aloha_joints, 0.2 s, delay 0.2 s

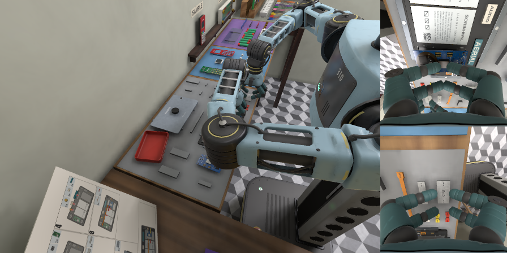R joints 77 79 -95 142 -105 81 71, 306 -245 9, 0 0 -100, -99 12 0, 17, tips 19 -17 108, 19 16 109, -19 17 108, -19 -16 108. L joints 79 5 -91 95 -100 81 86, 368 -106 23, -1 -14 -99, 100 -7 0, 8, tips 19 12 109, 19 -12 109, -19 -6 107, -19 6 107. Torso joints 618. Base. Camera 318 499 586, 24 -64 -73, -95 -30 -5
[1.387, 0.085, -1.591, 1.653, -1.751, 1.408, 1.496, 0.07, 0.019, 0.012, 0.109, 0.019, -0.012, 0.109, -0.019, -0.006, 0.107, -0.019, 0.006, 0.107, 1.348, 1.385, -1.653, 2.475, -1.838, 1.417, 1.233, 0.15, 0.019, -0.017, 0.108, 0.019, 0.016, 0.109, -0.019, 0.017, 0.108, -0.019, -0.016, 0.108, 0.618, 0.000, 0.000, 0.000]

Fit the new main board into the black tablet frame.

[1.420, 0.365, -1.544, 1.919, -1.750, 1.455, 1.802, 0.00, 0.019, 0.008, 0.107, 0.019, -0.005, 0.105, -0.019, -0.002, 0.105, -0.019, 0.002, 0.105, 1.449, 1.019, -1.633, 2.388, -1.740, 1.488, 1.506, 0.13, 0.019, -0.017, 0.110, 0.019, 0.016, 0.110, -0.019, 0.016, 0.109, -0.019, -0.016, 0.110, 0.618, 0.000, 0.000, 0.000]
